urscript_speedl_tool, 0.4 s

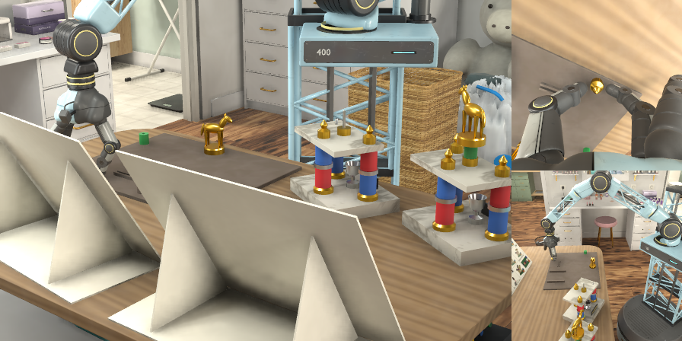R -380 620 1778, 0 100 0, -96 0 28, 32, tips 0 -29 176, 30 122 160, 0 27 178, -30 124 157. Camera 659, -1 34 94, 100 2 0

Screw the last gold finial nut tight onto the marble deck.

speedl(in_tool([0.000, 0.000, 0.012, 0.00, 0.00, 0.00]), a=5)
rq_move(242)
set_thumb([0.000, 0.013, 0.000])
set_index([0.000, 0.000, 0.000])
set_middle([0.000, -0.011, 0.000])
set_ring([0.000, 0.000, 0.000])
